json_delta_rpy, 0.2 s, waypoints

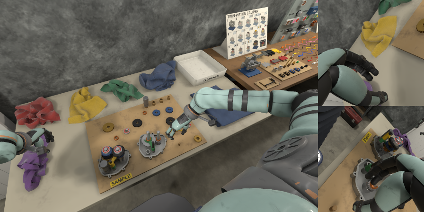R 337 -286 110, 0 0 -100, 14 99 0, 40, tips 12 13 105, 20 66 105, 5 66 105. L 508 177 161, 0 0 -100, -96 28 0, 30, tips 13 -18 105, 20 -60 106, 6 -60 105. Base. Camera 77 -40 688, 57 -33 -75, -49 -87 1

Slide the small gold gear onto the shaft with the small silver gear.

{"right": {"position": {"x": -6.4, "y": -31.9, "z": -8.5}, "rotation": {"roll": 0.0, "pitch": 0.1, "yaw": -8.5}, "thumb": {"thumb_x": 0.1, "thumb_y": -0.3, "thumb_z": 0.0}, "index": {"index_x": 0.0, "index_y": 0.1, "index_z": 0.0}, "middle": {"middle_x": 0.0, "middle_y": 0.1, "middle_z": 0.0}}, "left": {"position": {"x": -0.1, "y": 0.0, "z": 0.1}, "thumb": {"thumb_x": -0.1, "thumb_y": 0.0, "thumb_z": 0.0}, "index": {"index_x": 0.0, "index_y": -0.1, "index_z": 0.0}, "middle": {"middle_x": 0.0, "middle_y": -0.1, "middle_z": 0.0}}, "base": {"forward": 0.2, "left": -0.1, "turn_left": 0.0}}
